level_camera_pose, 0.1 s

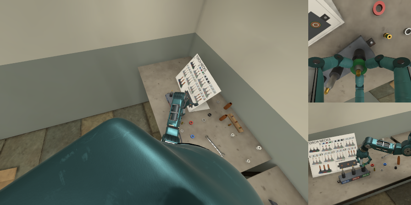R 202 748 405, 1 100 2, -76 2 -65, 28, tips 0 -24 136, 18 11 136, -19 11 136. Base. Camera 834, 0 85 53, 100 0 0
R551687351501600502424502435028t500500500i500500500m500500500 B500500500

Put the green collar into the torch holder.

R551691351501600502424502435013t500501500i499499500m501499500
